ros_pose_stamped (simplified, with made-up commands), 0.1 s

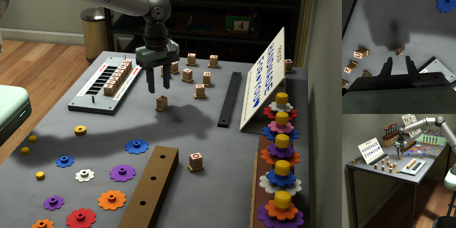R 611 104 69, 0 0 -100, -72 -70 0, 37. Base. Camera 925 -948 668, -22 82 -53, 97 24 -3
pose: {position: {x: 0.6109, y: 0.1041, z: 0.0686}, orientation: {x: 0.921, y: -0.389, z: -0.002, w: 0.001}}
gripper: {position: 0.0369}
base: {forward: 0.0000, left: 0.0000, turn_left: 0.000}

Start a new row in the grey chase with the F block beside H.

pose: {position: {x: 0.6204, y: 0.0934, z: 0.0616}, orientation: {x: 0.960, y: -0.279, z: -0.002, w: 0.001}}
